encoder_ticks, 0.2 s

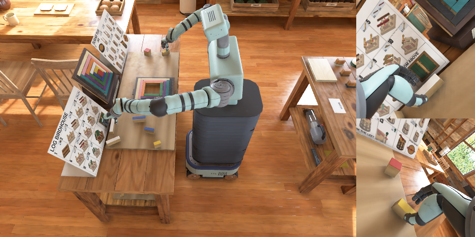R joints 3 94 -14 122 69 -87 126, 401 -488 866, 0 0 -100, 58 -82 0, 34, tips 13 16 104, 17 63 106, 4 63 105. L joints 100 46 -113 70 85 -40 77, 682 209 862, 0 0 -100, -100 -5 0, 34, tips 13 -16 105, 18 -62 105, 3 -63 105. Torso joints 219. Base. Camera 256 1052 2048, 2 -60 -80, -100 -3 -1
2084,3120,1884,3433,2837,1053,3487,34,13,16,104,17,63,106,4,63,105,3185,2572,759,2841,3013,1588,2920,34,13,-16,105,18,-62,105,3,-63,105,219,0,0,2048

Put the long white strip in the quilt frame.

2085,3119,1883,3432,2837,1052,3486,34,12,16,104,17,63,106,3,63,105,3185,2569,758,2838,3009,1587,2923,34,13,-15,105,18,-62,105,3,-63,105,219,0,0,2048
